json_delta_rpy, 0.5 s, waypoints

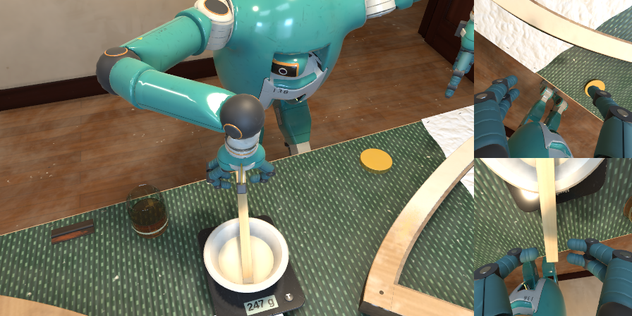R 492 -273 102, -25 5 -97, -22 -97 1, 39, tips 0 -29 130, 12 27 131, -12 27 131. L 398 297 194, -1 0 -100, 64 -76 -1, 110, tips 0 64 145, 12 -63 147, -12 -62 147. Camera 1010 -420 713, -68 19 -71, 27 96 -1

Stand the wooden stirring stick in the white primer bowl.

{"right": {"position": {"x": -44.0, "y": 12.0, "z": 70.9}, "rotation": {"roll": 0.0, "pitch": -0.1, "yaw": 0.0}, "grip": 0.39, "thumb": {"thumb_x": 0.0, "thumb_y": -5.6, "thumb_z": 1.0}, "index": {"index_x": 0.0, "index_y": 5.7, "index_z": 0.9}, "middle": {"middle_x": 0.0, "middle_y": 5.7, "middle_z": 0.9}}, "left": {"position": {"x": 0.0, "y": -0.1, "z": 0.0}, "thumb": {"thumb_x": 0.0, "thumb_y": -0.1, "thumb_z": 0.0}, "index": {"index_x": 0.0, "index_y": -0.3, "index_z": -0.1}, "middle": {"middle_x": 0.0, "middle_y": -0.3, "middle_z": -0.1}}}
